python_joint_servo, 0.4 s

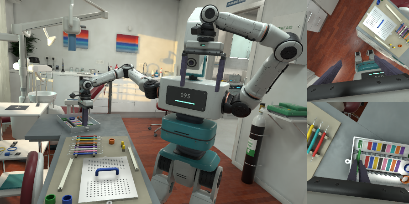R joints 62 122 -82 103 -79 72 1, 184 -632 35, 0 -1 -100, -35 -94 0, 7. L joints 156 27 -103 95 -31 104 -112, 287 103 400, 0 0 -100, 0 -100 0, 128. Torso joints 368. Base. Camera 1075 347 497, -85 -48 -21, -50 86 9
right.servo_j([1.085, 2.129, -1.425, 1.796, -1.383, 1.250, 0.012])
right.gripper.move(0.007)
left.servo_j([2.718, 0.477, -1.803, 1.658, -0.536, 1.814, -1.951])
left.gripper.move(0.128)
torso.move(0.368)
base.move(0.000, 0.000, 0.000)

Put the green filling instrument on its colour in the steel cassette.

right.servo_j([1.081, 2.118, -1.453, 1.792, -1.389, 1.218, 0.005])
right.gripper.move(0.022)
